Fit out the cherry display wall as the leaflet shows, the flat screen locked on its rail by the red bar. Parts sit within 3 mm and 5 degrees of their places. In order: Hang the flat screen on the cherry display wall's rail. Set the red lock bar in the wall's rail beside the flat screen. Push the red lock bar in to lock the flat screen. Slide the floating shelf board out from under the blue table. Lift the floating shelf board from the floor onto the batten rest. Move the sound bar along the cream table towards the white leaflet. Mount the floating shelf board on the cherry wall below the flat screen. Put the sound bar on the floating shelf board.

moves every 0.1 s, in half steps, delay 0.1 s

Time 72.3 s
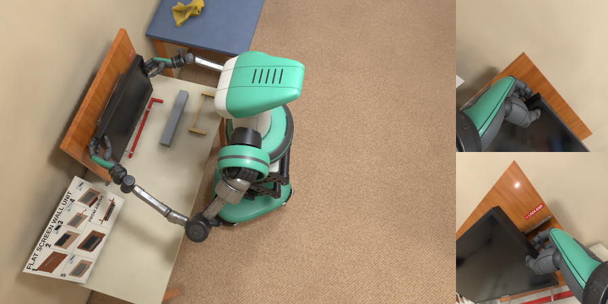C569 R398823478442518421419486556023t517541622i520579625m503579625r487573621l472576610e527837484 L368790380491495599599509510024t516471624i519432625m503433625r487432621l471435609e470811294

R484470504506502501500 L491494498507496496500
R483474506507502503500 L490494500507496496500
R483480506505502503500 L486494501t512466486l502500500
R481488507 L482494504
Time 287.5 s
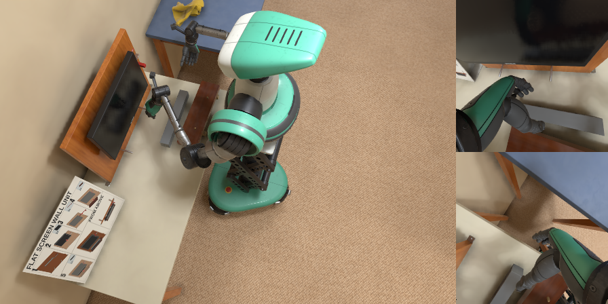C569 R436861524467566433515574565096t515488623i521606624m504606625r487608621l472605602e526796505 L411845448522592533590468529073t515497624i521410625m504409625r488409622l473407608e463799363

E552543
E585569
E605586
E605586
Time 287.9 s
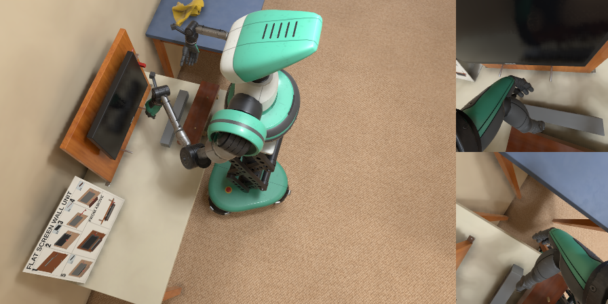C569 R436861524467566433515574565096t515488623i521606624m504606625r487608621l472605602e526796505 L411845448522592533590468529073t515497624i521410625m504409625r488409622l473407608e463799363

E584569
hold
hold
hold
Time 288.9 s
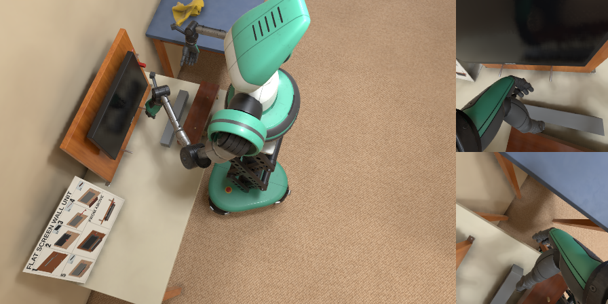C569 R436861524467566433515574565096t515488623i521606624m504606625r487608621l472605602e526796505 L411845448522592533590468529073t515497624i521410625m504409625r488409622l473407608e463799363

L518526517493520509500
L523538520490528515500
L528550518487534518500
L530558513485540520500
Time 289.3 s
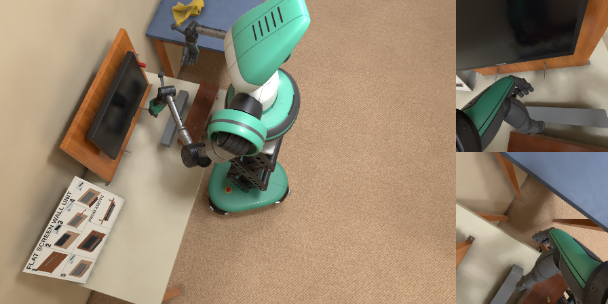C569 R436861524467566433515574565096t515488623i521606624m504606625r487608621l472605602e526796505 L414850451520595525595475519073t515497624i521410625m504409625r488409622l473407608e464799364

L529562506483542520500
L528560502485542520500
L526552504485538518500
L525542506487532516500
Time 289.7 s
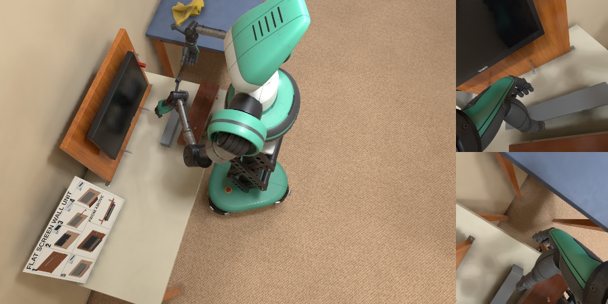C569 R436861524467566433515574565096t515488623i521606624m504606625r487608621l472605602e526796505 L420864452510599507599491488073t515497624i521410625m504409625r488409622l473407608e466801364

L519528509492522513500
L515518508495514507500
hold
L502500502500502500500
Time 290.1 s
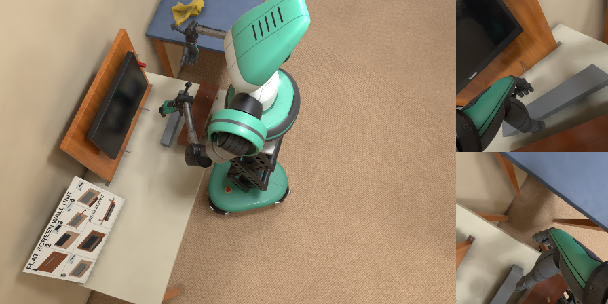C569 R436861524467566433515574565096t515488623i521606624m504606625r487608621l472605602e526796505 L424870454502600500596498474073t515497624i521410625m504409625r488409622l473407608e467801365

hold
hold
L499506504
L499514506
L498526510500502500500e499496518
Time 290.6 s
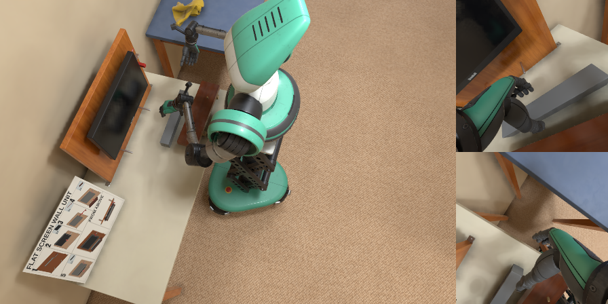C569 R436861524467566433515574565096t515488623i521606624m504606625r487608621l472605602e526796505 L424870454502600501596498474073t515497624i521410625m504409625r488409622l473407608e467801366

L498534512e501496522
L497536510e505498523
L499534504e507500519
L500532500
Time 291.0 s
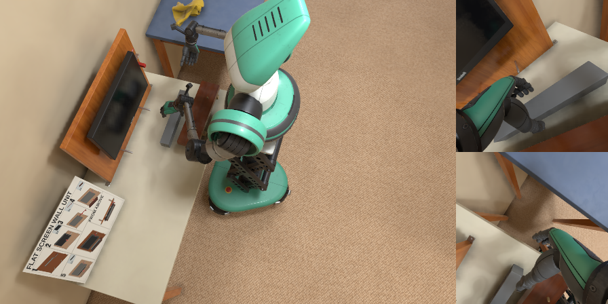C569 R436861524467566433515574565096t515488623i521606624m504606625r487608621l472605602e526796505 L423876456503600500596498473073t515497624i521410625m504409625r488409622l473407608e467801370

L502528500
L500522500
L500514500
hold
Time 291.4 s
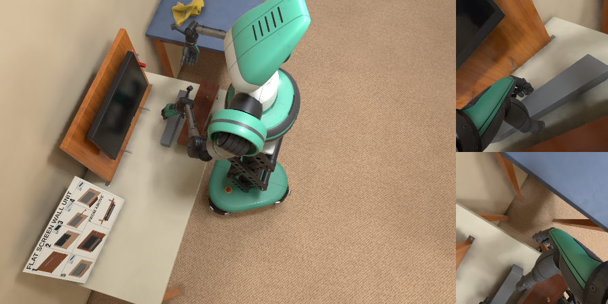C569 R436861524467566433515574565096t515488623i521606624m504606625r487608621l472605602e526796505 L423882457503600500596498473073t515497624i521410625m504409625r488409622l473407608e469801373

hold
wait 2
Lt500497500i500503500m500503500r500503500l500506501
Lt500495500i500505500m500505500r500505500l500508501
Lt500495500i500505500m500505500l499507501
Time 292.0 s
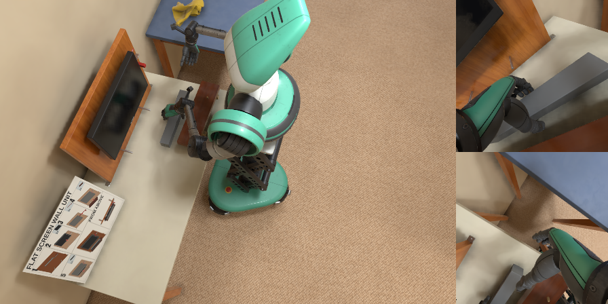C569 R436861524467566433515574565096t515488623i521606624m504606625r487608621l472605602e526796505 L423884457503600500596498473072t515497624i521410625m504409625r488409622l473409608e469801373

Lt500495500i500505500m500505500r500505500l499505500
Lt500495500i500505500m500505500r500505500l500505500
Lt500495500i500505500m500505500r500505500l500505500
Lt500495500i500505500m500505500r500505500l500505500
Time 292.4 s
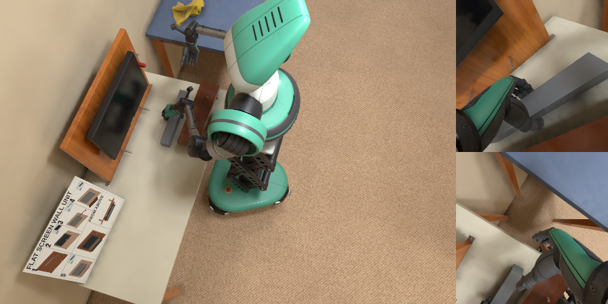C569 R436861524467566433515574565096t515488623i521606624m504606625r487608621l472605602e526796505 L423884457503600500596498473059t515491624i521417625m504416625r488416622l472418609e469801373

Lt500496500i500505500m500505500r500505500l500505500
Lt500496500i499500500m500505500r500505500l500505500
Lt500496500i500499500m500504500r500505500l500499500
Lt500496500m500501500r500505500l500498500
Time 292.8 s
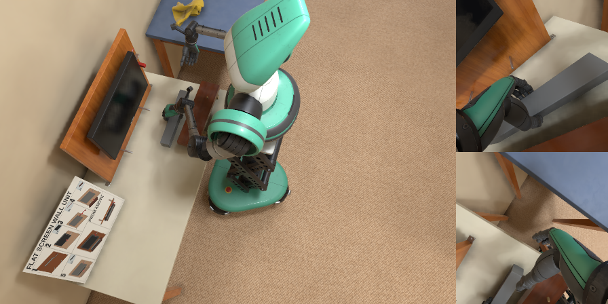C569 R436861524467566433515574565096t515488623i521606624m504606625r487608621l472605602e526796505 L423884457503600500596498473049t515486624i521421625m504422625r488422622l473424609e469801373

Lt500487498i500508499m500503499r500502500l500501500
Lt502473494i500516498m500507499r500504499l500502500
Lt503462488i499521495m500510497r500506499
Li499519496l500502500
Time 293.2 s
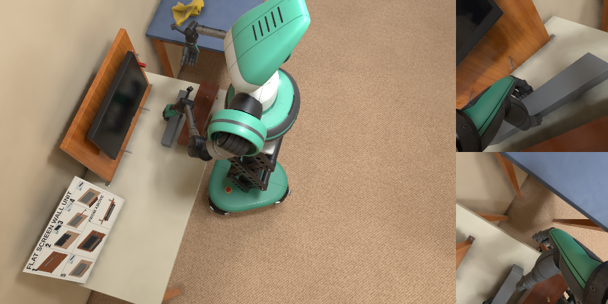C569 R436861524467566433515574565096t515488623i521606624m504606625r487608621l472605602e526796505 L423884456503600500596498473045t515483624i521423625m504423625r488423622l473424609e469801373

Lt503462488i499521496m501512497
Ll500503500
Li500521495
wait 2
L500494500
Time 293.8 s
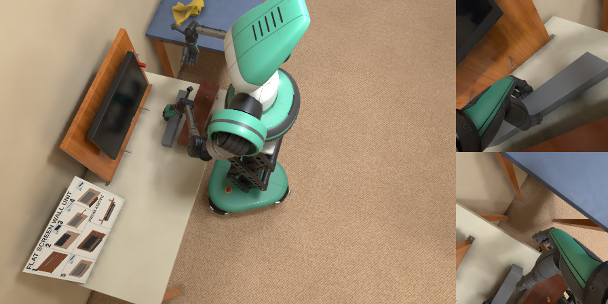C569 R436861524467566433515574565096t515488623i521606624m504606625r487608621l472605602e526796505 L423884456503600501596498472044t516483624i521424625m504424625r487424622l472425609e469801373

L502488500
L504472501500506502500
L506452501500512502500
L510430498502522500500
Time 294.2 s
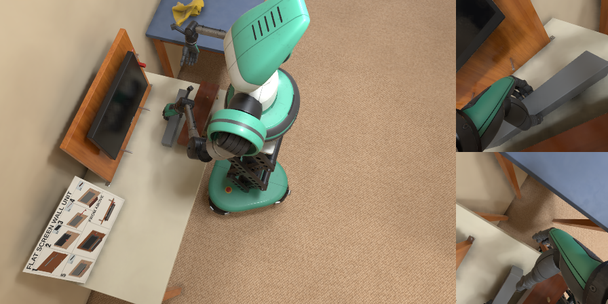C569 R436862524467566433515574565096t515488623i521606624m504606625r487608621l472605602e526796505 L424882456502600500596498471044t517483624i521424625m504424625r487425622l472426609e469801372

L515410494500532498500e467490438
L520400491500540500500t500462487m500511497r501506499l500502500e460482433
L524396491500546500500e457474437
L526396490500548498500e458470441
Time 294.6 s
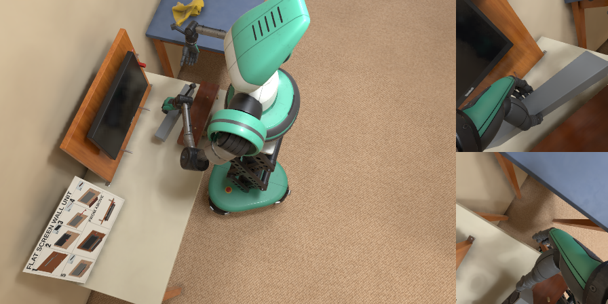C569 R436861524467566433515574565096t515488623i521606624m504606625r487608621l472605602e526796505 L427863455501600500586499449044t517483624i521424625m504424625r488425622l472426609e463799360

L526392490500550498500e457464449
L526394490500550498500e458460455
L524394489500548498500e457454463
L524394487500548498500e458452467
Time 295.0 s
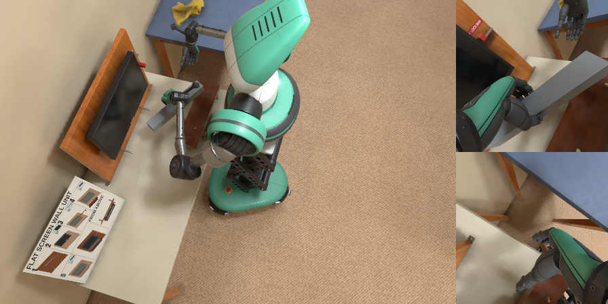C569 R436861524467566433515574565096t515488623i521606624m504606625r487608621l472605602e526796505 L432842453502600500563499422044t517483624i521424625m504424625r488425622l472426609e455792348

L522394487500548500500e461450474
L520404489500544500500e467454481
L517416493500538498500e472460488
L513440494500528498500t499462487l501502500e481472493
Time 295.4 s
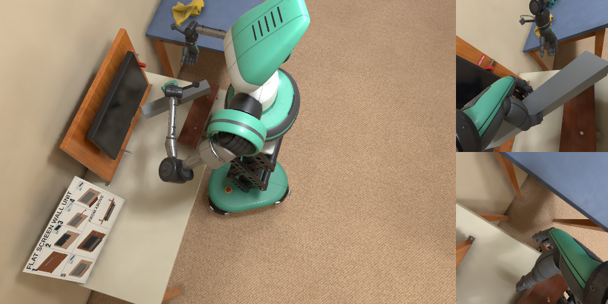C569 R436861524467566433515574565096t515488623i521606624m504606625r487608621l472605602e526796505 L436824450501600499538499407044t517483624i521424625m504424625r488425622l472426609e447783342

L509458497500518500500e488482496
L502478498e494490499
Le496496499
hold
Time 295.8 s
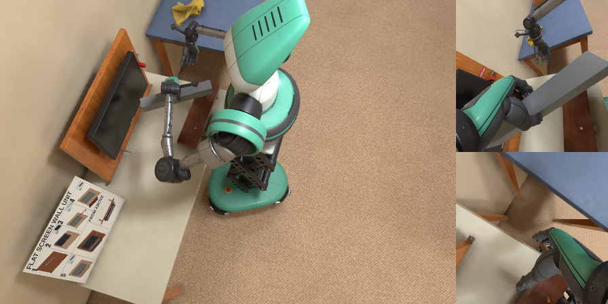C569 R436861524467566433515574565096t515488623i521606624m504606625r487608621l472605602e526796505 L438816449501600499524499403044t516483624i521424625m504424625r488425622l473426609e444779341

hold
hold
R502506500e499510496 L502502500e502512502
R502520500e497526491 L502516500e506532503
R502538498e496544489 L502534498e507552505
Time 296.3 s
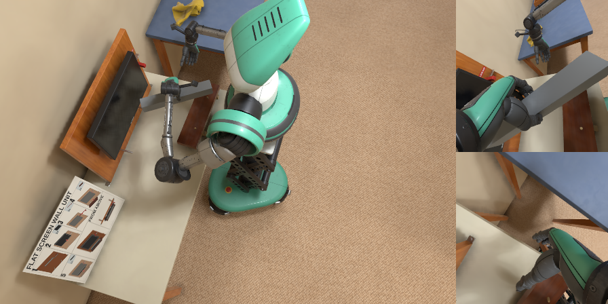C569 R436862524467566433515574566096t515488623i521606624m504606625r487608621l472605602e526796505 L438816449501600499524499403044t516483624i521424625m504424625r488425622l473426609e445779341

R500548498e496554489 L500544500e507562505
R500556498e494556489 L500552500e507566505
R500550500e495552491 L500546500500500500500e505560505
R502542500e497548495 L500538500e501552504
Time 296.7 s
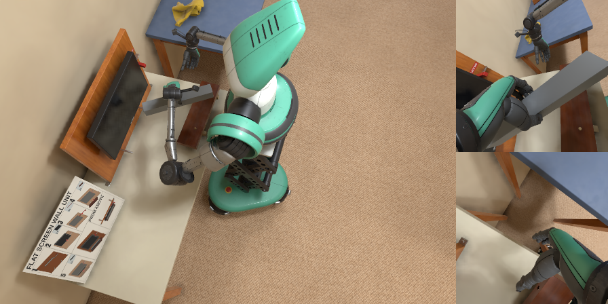C569 R436872524467566433515574565096t515488623i521606624m504606625r487608621l472605602e524806502 L438826449501600499524499403044t516483624i521424625m504424625r488425622l473426609e447792342

R500536498500500500500e498546498 L502532500500500500500t498462487l501501500e497548504
R500538500e498548498 L502534498e497548504
R500540500e499550496 L500536500e499552504
R500540500e499550496 L500536500e499552504
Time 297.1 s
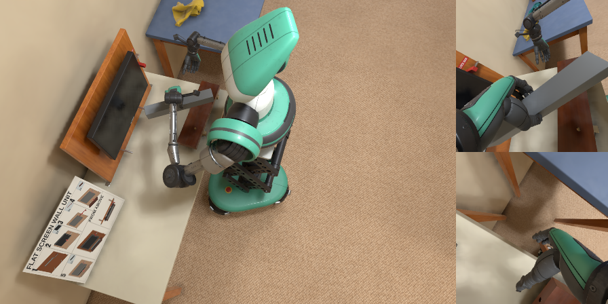C569 R436881524467566433515574565096t515488623i521606624m504606625r487608621l472605602e524817501 L438835449502600499524498403044t515483624i521424625m504424625r488424622l473426609e447803342

R502538500e499550496 L502536500e497552504
R500538500e499550496 L502534500e497552504
R500538498e499552494 L500534500e499554506
R500532500e499552494 L500528500e497554506
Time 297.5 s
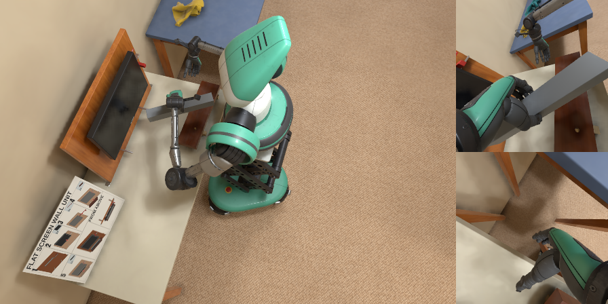C569 R437890524467566433515574565096t515488623i521606624m504606625r487608621l472605602e524827500 L438844449502600499524498403044t515483624i521424625m504424625r488424622l473426609e447814343

R500518500e499544494 L502516500e497544508
Re499522494 Le499524504
hold
hold
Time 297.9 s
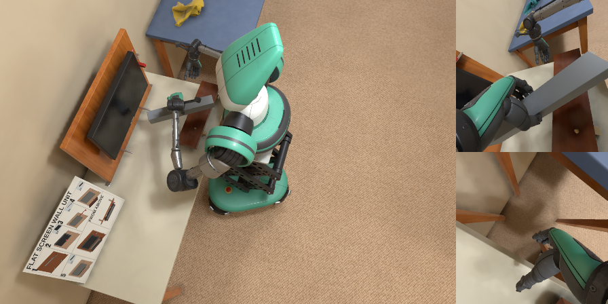C569 R436894524467566433515574565096t515488623i521606624m504606625r487608621l472605602e524836499 L438849449502600499524499403044t515483624i521424625m504424625r488424622l473426609e447823344

hold
hold
L499500492500506500500t501462487l500501500
L499500482500514500500
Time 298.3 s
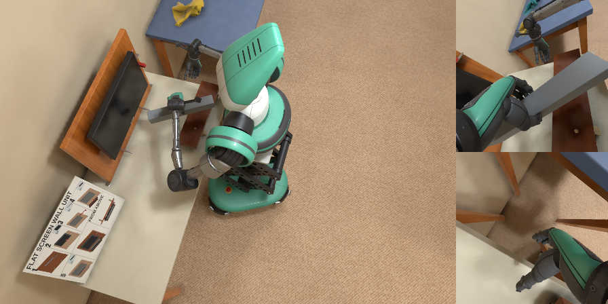C569 R436894524467566433515574565096t515488623i521606624m504606625r487608621l472605602e524836499 L438848449502600499524499403044t515483624i521424625m504424625r488424622l473425609e447823344

L497500465500524500500
L495502451500534500500
L491506436500544500500
L489510428500550500500
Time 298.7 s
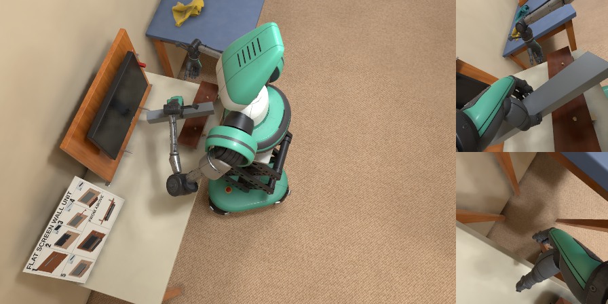C569 R436894524467566433515574565096t515488623i521606624m504606625r487608621l472605602e524836499 L438849443501600499508499400044t515483624i521424625m504424625r488424622l473425609e447820337

L485510423500552500500
R500500500 L486510421500552498500
L482512418500552498500
L480514418500554498500
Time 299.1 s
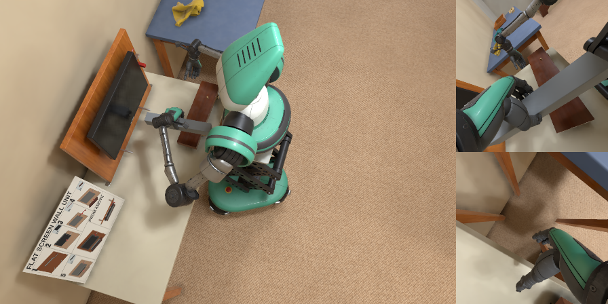C569 R436894524467566433515574565096t515488623i521606624m504606625r487608621l472605602e524835499 L435852429500600499476499403044t515483624i521424625m504424625r488424622l473425609e448815325

L476514416500554500500
L475514413498552500500
L473516413498552500500
L471518413498554498500
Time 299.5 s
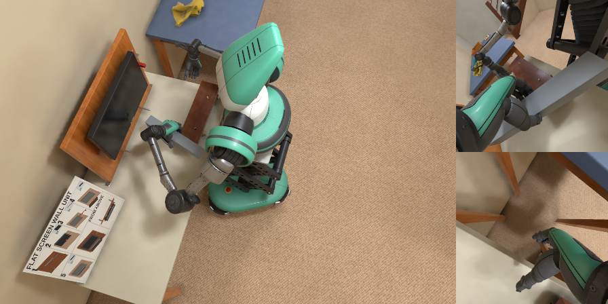C569 R436894524467566433515574565096t515488623i521606624m504606625r487608621l472605602e523835499 L430856409500600499438499421044t515483624i521424625m504424625r488424622l473425609e449810318

L469520410500554498500
L467522408500552500500
L465524408498552500500
L461524407498554500500
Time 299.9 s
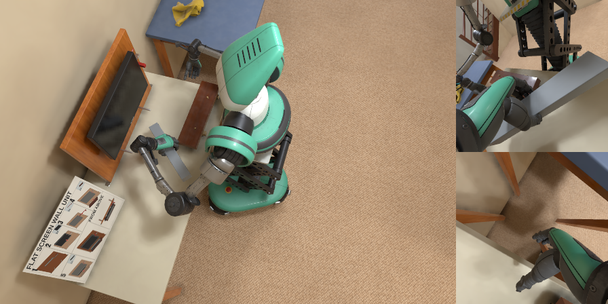C569 R436894524467566433515574565096t515488623i521606624m504606625r487608621l472605602e523835499 L423861391499600500413499450044t515483624i521424625m504424625r488424622l473425609e450807316

L461526407498554500500
L460526405498552500500
L458530405498552500500
L456532404498552500500
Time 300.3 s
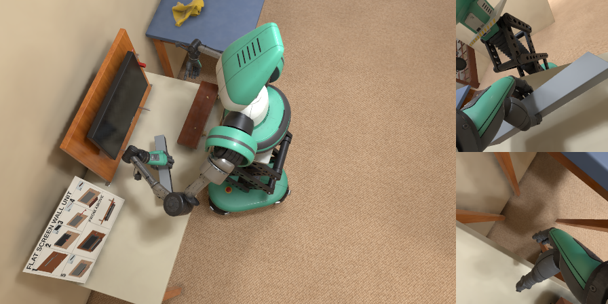C569 R436894524467566433515574565096t515488623i521606624m504606625r487608621l472605602e523835499 L415867372499600500401499486044t515483624i521424625m504424625r488424622l473425609e449806315

L459534413498548500500e489490504
L465536424498542502500e491492505
L474540442498532502500e495500507
L484540461498522502500e497508510
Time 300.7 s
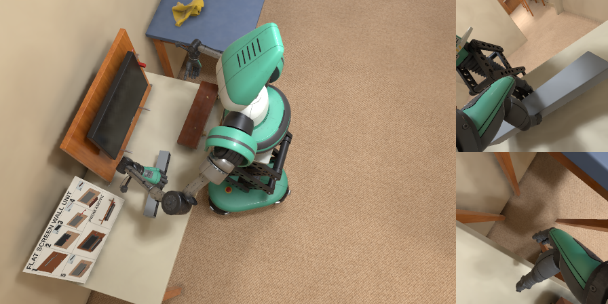C569 R436894524467566433515574565096t515488623i521606624m504606625r487608621l472605602e523836499 L406875354499600500402499520044t515483624i521424625m504424625r488424622l473425609e447804316

L493536481e496510512
L497528493e496510512
L500516500t502462488i500520496r500507498l499501500e497506508
L502506500500500500500
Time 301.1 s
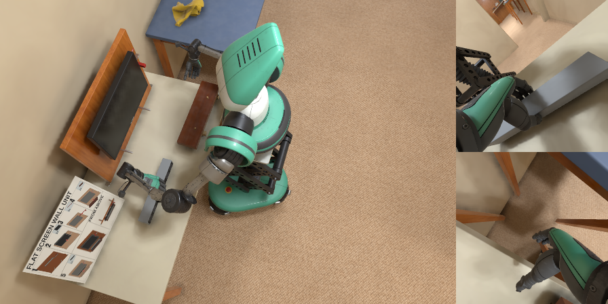C569 R436894524467566433515574565096t515488623i521606624m504606625r487608621l472605602e523835499 L404884349498600500405499530044t515483624i521424625m504424625r488424622l473425609e447806318

L500500500
hold
hold
L500496500r500506499l500503500
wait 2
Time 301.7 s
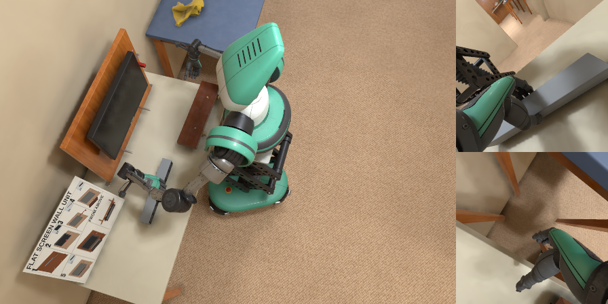C569 R436894524467566433515574565096t515488623i521606624m504606625r487608621l472605602e523835499 L404884349498600500405498530044t515483624i521424626m504424625r487424622l472425609e446806319

hold
hold
L500496500
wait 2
Rt500501500i500499500r500498500l500499500 Lt501463489i499519496
Ri500497501r500494500l500496502 L502500500t500482497i499509499m500505499r500503500l500501500
Rt500514503i500492502m500494500 L500502500t500501500i501500500m500500501r500499500l500499500
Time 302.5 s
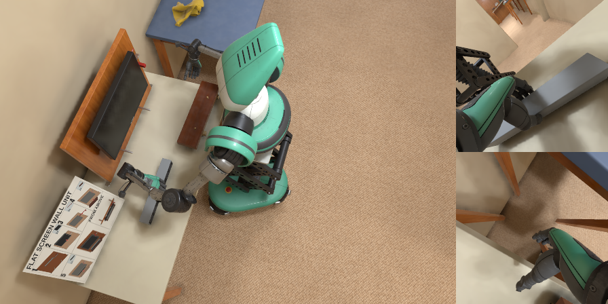C569 R436894524467566433515574565096t515488623i521606624m504606625r487607621l472604602e523835499 L404884349498600500405499530044t516483624i521424626m504424625r487424622l472426609e446806319

Rt500504501i500497501m500497500r500497500l500500501 L500504500i501499500m500499500
Rm500496500l501498501 Lt500501500i501499500m500498500r500498500l500498500
Rl500499501 L500502500t500501500i500498500r500498500l500497500
Lt500503500i500497500m500497500r500496500l500496500
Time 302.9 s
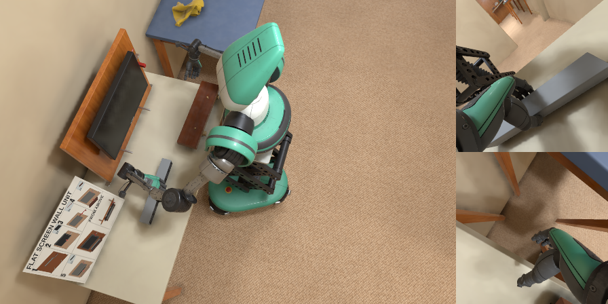C569 R436894524467566433515574565092t515494625i521601626m504602625r487602621l472602604e523835499 L404885349498600500405498530048t516485625i522422626m504422626r487423622l473424609e446806319

Lt500509500i499491500m500492500r500492500l500491500
Rl500502499 Lt499512500i499487500m500487500r500487500l500489500
Lt499515500i499484500m500483500r500484500l500487498
Lt500515500i500487500m501482500r500483500l500488496
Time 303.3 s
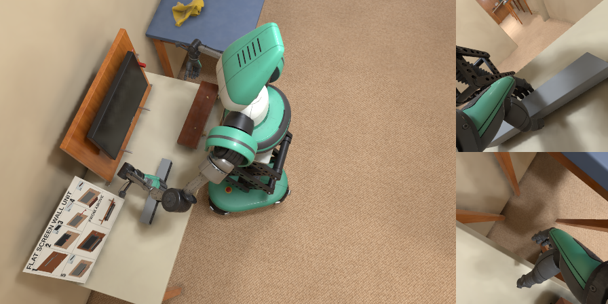C569 R436894524467566433515574565094t515493624i521602625m504601625r487602621l472600604e523835499 L404885349498600500405499530069t515495625i521410626m503412626r487412622l472412609e446806319

Lm501489500r500489500l500489496
Li500496499m500496499l499492497
Lt500501500
Ll500499499
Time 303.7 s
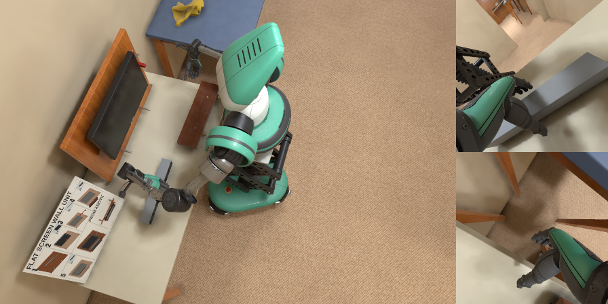C569 R436894524467566433515574565094t515493624i521602625m504601625r487602621l472601604e523835499 L404885349498600500405499530093t515508624i521400626m504398625r487398622l472399604e446806319

Li500499500
hold
hold
hold
L500498500
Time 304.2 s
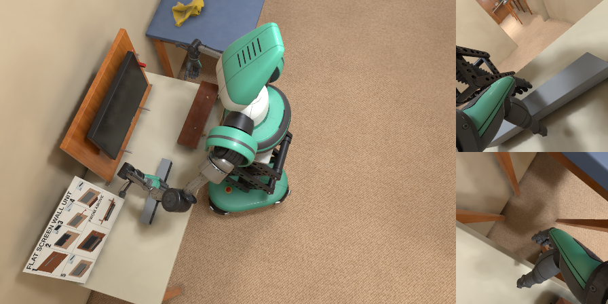C569 R436894524467566433515574565094t515493624i521602625m504601625r487602621l472601604e523835499 L404885349498600500405499530094t515508624i521398625m504399625r487398622l473402606e446806319

hold
L500492500
L500486500
L500474500
L502460500
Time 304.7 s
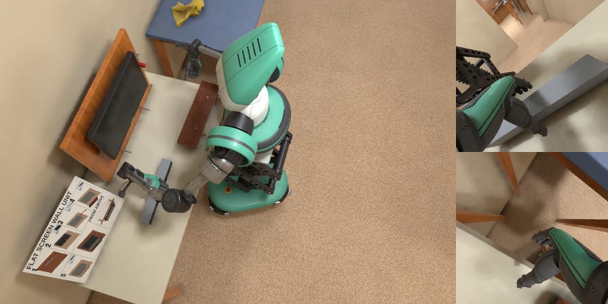C569 R436894524467566433515574565094t515493624i521602625m504601625r487602621l472601604e523835499 L404883349498600500405499530094t515508624i521398625m504399625r487398622l473402606e446806318

L501452504500492500500e496472483
L503450509500484500500e496470483
L504454517500472500500
L507458523500460500500
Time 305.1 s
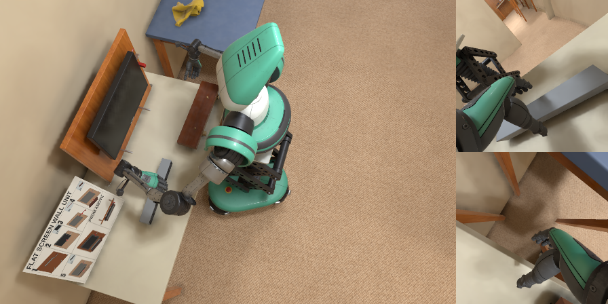C569 R436894524467566433515574565094t515493624i521602625m504601625r487602621l472601604e523835499 L404874350498600500403498524094t515508624i521398625m504399625r487398622l473402606e446801315

L508460527500452500500
L508462529500448500500
L508464529500446500500
L510464530500446500500
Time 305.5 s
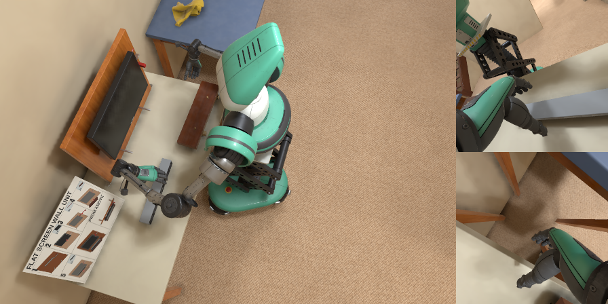C569 R436894524467566433515574565094t515493624i521602625m504601625r487602621l472601604e523835499 L406865356498600499401498487094t515508624i521398625m504399625r487398622l473402606e448799312

L510464530502446500500
L510466530502446500500
L508468529500446500500
L508474529500446500500
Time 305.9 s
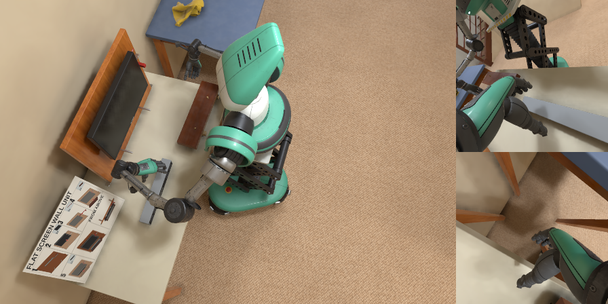C569 R436894524467566433515574565094t515493624i521602625m504601625r487602621l472601604e523835499 L408858362499600499414498450094t515508624i521398625m504399625r487398622l473402606e451797307

L508478529500446500500
L510484530500446500500
L510488530502446500500
L510492530502446500500
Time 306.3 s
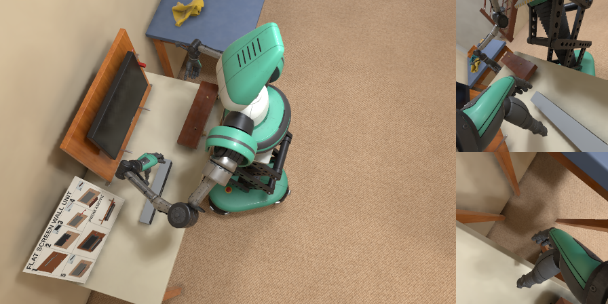C569 R436894524467566433515574565094t515493624i521602625m504601625r487602621l472601604e523835499 L409854368499600498436498423094t515508624i521398625m504399625r487398622l473402606e456794302

L508494529500446500500
L507496531500446500500
L508498529500446502500
L510500530500446502500
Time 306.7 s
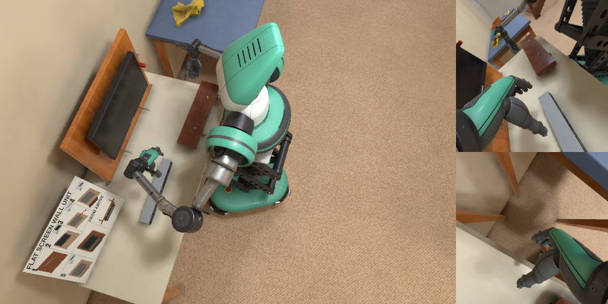C569 R436894524467566433515574565094t515493624i521602625m504601625r487602621l472601604e523835499 L411852375501600498475498403094t515508624i521398625m504399625r487398622l473402606e460789297

L510500530502446500500
L510502530500446500500
L508500529500446502500
L508500529500446502500
